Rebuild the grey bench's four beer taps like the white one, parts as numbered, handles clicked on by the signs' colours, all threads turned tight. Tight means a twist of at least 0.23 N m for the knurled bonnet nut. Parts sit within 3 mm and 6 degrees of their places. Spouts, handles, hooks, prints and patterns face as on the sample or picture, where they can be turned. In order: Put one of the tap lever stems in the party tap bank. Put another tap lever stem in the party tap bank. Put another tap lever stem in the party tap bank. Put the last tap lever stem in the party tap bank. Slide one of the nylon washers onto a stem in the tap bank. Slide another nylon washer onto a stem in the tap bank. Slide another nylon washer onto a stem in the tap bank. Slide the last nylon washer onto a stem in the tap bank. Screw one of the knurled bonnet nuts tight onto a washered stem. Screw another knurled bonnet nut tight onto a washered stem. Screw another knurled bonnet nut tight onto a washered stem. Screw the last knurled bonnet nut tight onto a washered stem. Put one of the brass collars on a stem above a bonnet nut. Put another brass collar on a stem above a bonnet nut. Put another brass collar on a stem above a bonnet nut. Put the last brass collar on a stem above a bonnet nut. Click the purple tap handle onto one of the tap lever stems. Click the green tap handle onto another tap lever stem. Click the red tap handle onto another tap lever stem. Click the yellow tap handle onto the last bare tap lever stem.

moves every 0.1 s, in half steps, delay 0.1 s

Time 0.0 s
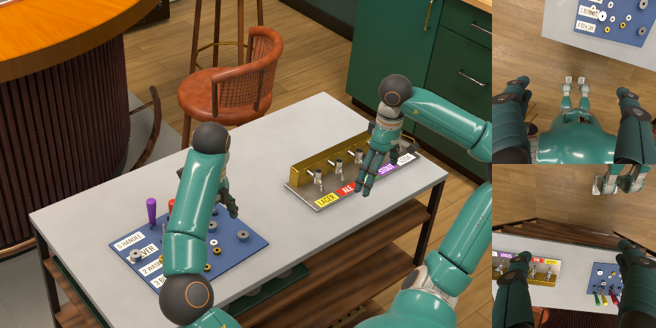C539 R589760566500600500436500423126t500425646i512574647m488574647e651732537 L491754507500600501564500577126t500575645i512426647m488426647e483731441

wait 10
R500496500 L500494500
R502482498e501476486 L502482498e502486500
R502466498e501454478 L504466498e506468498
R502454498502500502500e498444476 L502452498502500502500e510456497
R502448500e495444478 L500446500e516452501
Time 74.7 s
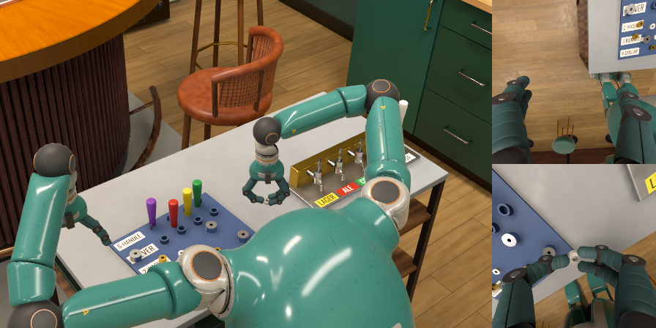C539 R527810597505600500600495505010t500485630i512513631m488512631e596736611 L420761497500600501587499549126t500575645i512426647m488426647e421738430

R573472576
R573472576500498496500
R571472578500498496500
R571472578
R571474576502498498500
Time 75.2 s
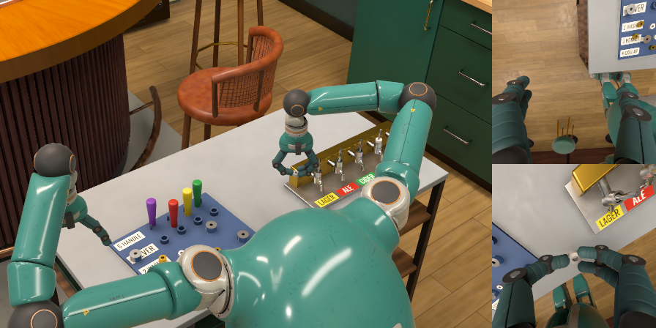C539 R550801620507600500599493508010t500485630i512512631m488512631e619734604 L420761497500600501587499549126t500575645i512426647m488426647e421738430

R566482568
R556492559
R537506540e513496491
R519516521e504500498
R507512510
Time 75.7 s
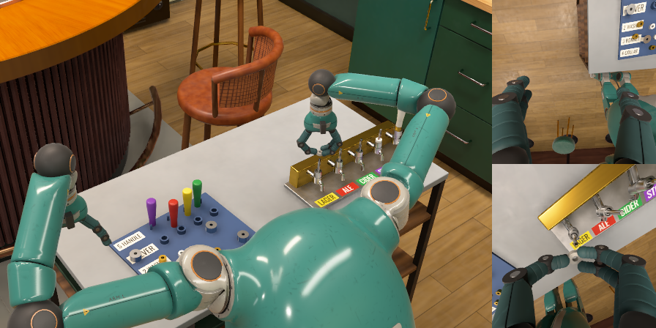C539 R564799635508600500599492509010t500485630i512512631m488512631e626734601 L420761497500600501587499549126t500575645i512426647m488426647e421738430

R502506504
hold
hold
R498504500501500492500
R496508500503498486500
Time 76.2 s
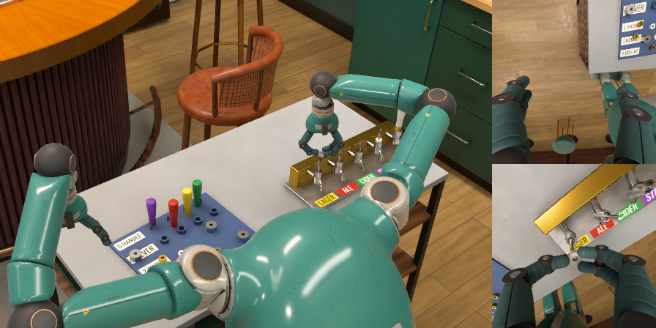C539 R565800636509600501599491508010t500485630i512512631m488512631e626735601 L420761497500600501587500549126t500575645i512426647m488426647e421738430

R494512500501500486500
R496512502499500490500
R500512500500500496500
R500510500
R500508500
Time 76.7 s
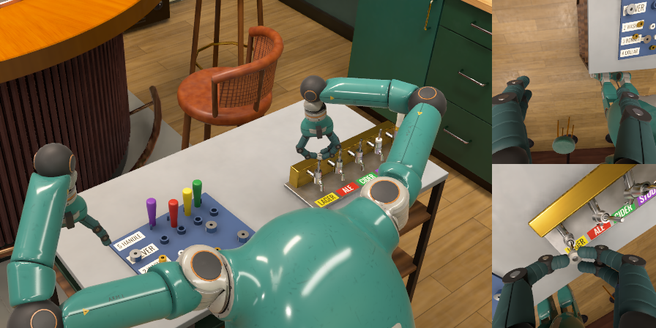C539 R564803636518598501598482509010t500485630i512512631m488512631e621735604 L420761497500600501587500549126t500575645i512426647m488426647e421738430

R500508500
R500510500
R500512500
R500516500
R500524500
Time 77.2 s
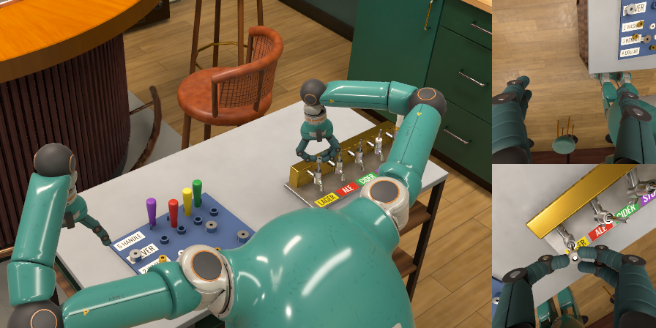C539 R564806636517598501598482509010t500485630i512512631m488512631e621736604 L420761497500600501587500549126t500575645i512426647m488426647e421738430

R500528500
R500530500
R500528500
R502526498
R500518500
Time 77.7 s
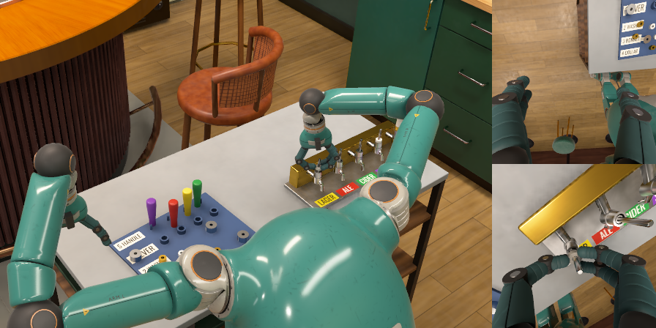C539 R565814636518598501598482509010t500485630i512512631m488512631e620739605 L420761497500600501587500549126t500575645i512426647m488426647e421738430

R500510500t500502499m500498499
R500504500t500501500i500499500m500499500
Rt500499500i500501500m500501500
R500502500t500497500i500503500m500502500
Rt500496500i500504500m500504500
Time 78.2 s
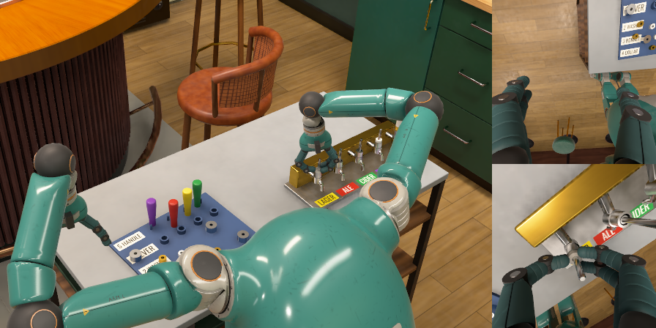C539 R565815636517598502598482509011t500485629i512513631m488513631e620740605 L420761497500600501587499549126t500575645i512426647m488426647e421738430

Rt500496500i500504500m500504500
Ri500503500m500504500
hold
hold
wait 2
R500482500
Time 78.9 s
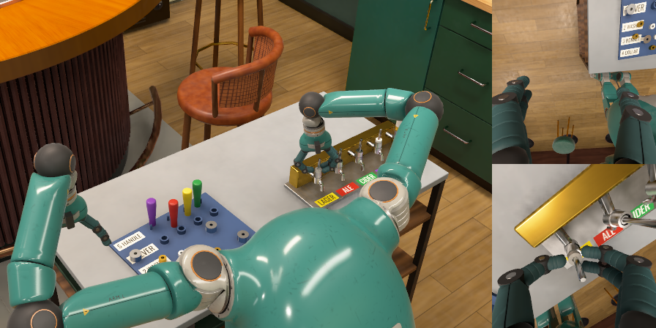C539 R565816636517598502598482509020t500481629i512517631m488518631e620740605 L420761497500600501587500549126t500575645i512426647m488426647e421738430

R500462500t500497500i500504500m500503500
R500444498e501474492
R496434496m500503500
R481446487500498500500
R464468474500496500500
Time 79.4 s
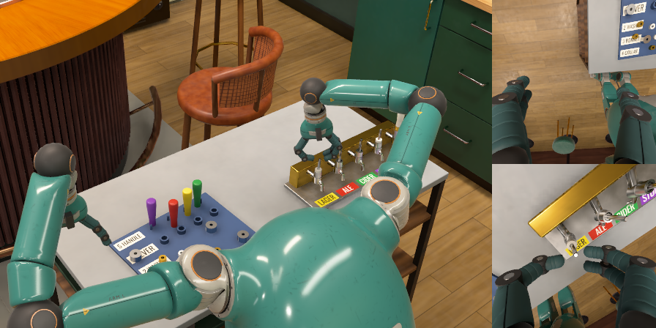C539 R564803635517599502598483509026t500478629i512521631m488521631e621735604 L420761497500600501587499549126t500575645i512426647m488426647e421738430

R441492458500492500500
R426510447500486502500
R420522441498478504500
R420526439498474504500e443500518
R420528439498472504500
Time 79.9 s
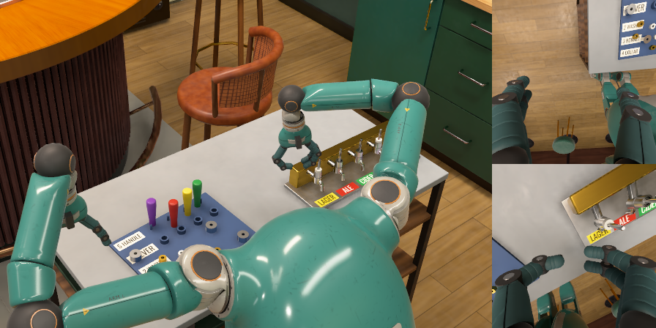C539 R545804622515599504596485523026t500478629i512521631m488521631e611735608 L420761497500600501587500549126t500575645i512426647m488426647e421738430

R420526441498472506500
R420524441496470506500
R422526441496470506500
R420526441496470504500
R420526441496470504500e420512503
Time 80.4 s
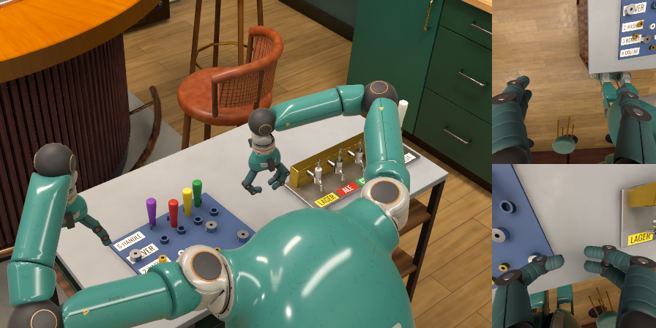C539 R523811606509599505587489548026t500478629i512521631m488521631e592737612 L420761497500600501587500549126t500575645i512426647m488426647e421738430

R420526441496472506500
R420526441496472506500
R422526441496470504500
R420524441496470504500
R420526441496470504500
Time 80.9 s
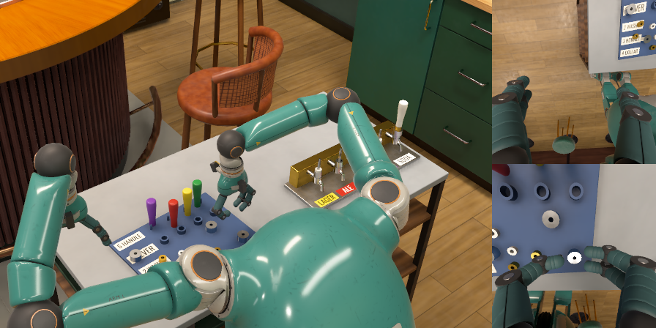C539 R499819589504600504568495573026t500478629i512521631m488521631e565744611 L420761497500600500587500549126t500575645i512426647m488426647e421738430

R420526441496472504500e418520473
R420526441496476504500
R422526443498480504500
R431524448498484502500
R441518456498490502500
